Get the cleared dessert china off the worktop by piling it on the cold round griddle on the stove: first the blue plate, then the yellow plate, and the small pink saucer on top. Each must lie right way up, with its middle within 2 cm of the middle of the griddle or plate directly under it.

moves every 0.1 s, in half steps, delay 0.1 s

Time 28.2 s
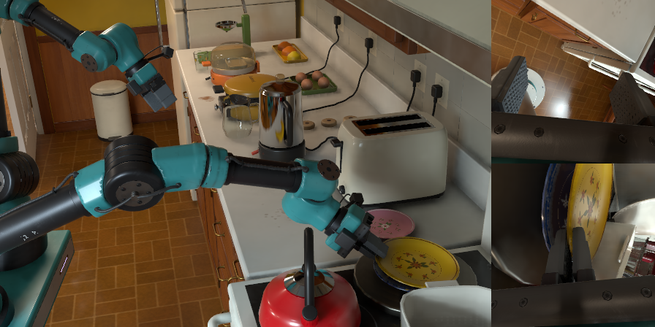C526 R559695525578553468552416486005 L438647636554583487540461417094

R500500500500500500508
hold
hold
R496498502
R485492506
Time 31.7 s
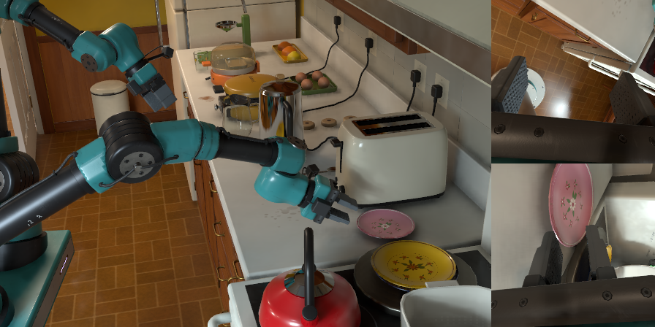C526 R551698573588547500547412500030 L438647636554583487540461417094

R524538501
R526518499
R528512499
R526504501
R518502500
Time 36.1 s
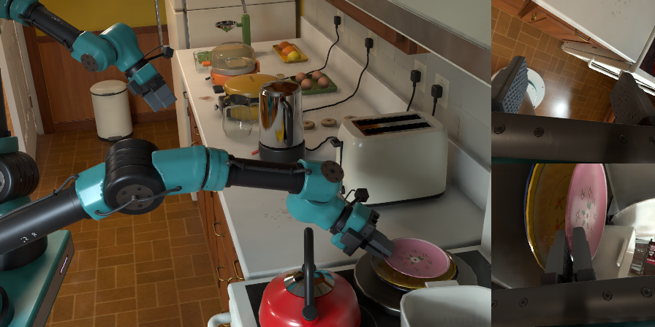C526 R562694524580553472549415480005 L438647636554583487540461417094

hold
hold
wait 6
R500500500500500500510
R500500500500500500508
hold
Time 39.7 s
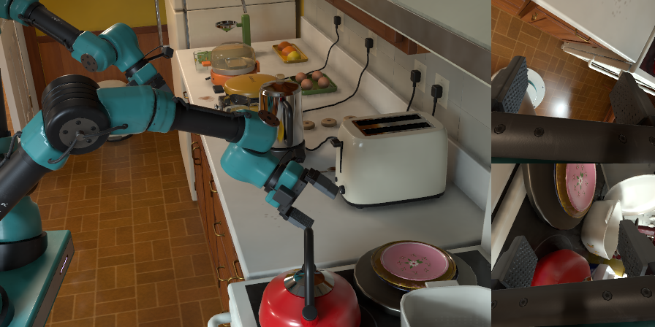C526 R529673537580553472549415480094 L438647636554583487540461417094

hold
hold
hold
hold
hold
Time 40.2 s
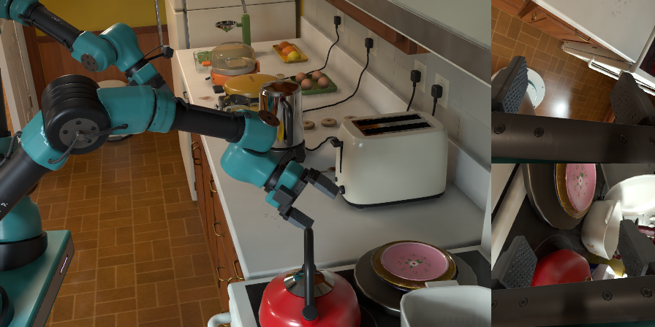C526 R529673537580553472549415480094 L438647636554583487540461417094

hold
hold
hold
hold
hold
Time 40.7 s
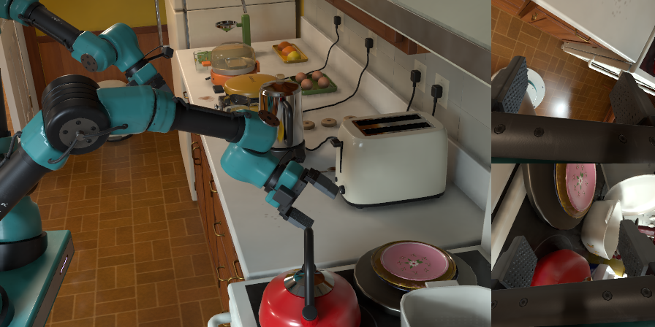C526 R529673537580553472549415480094 L438647636554583487540461417094

done
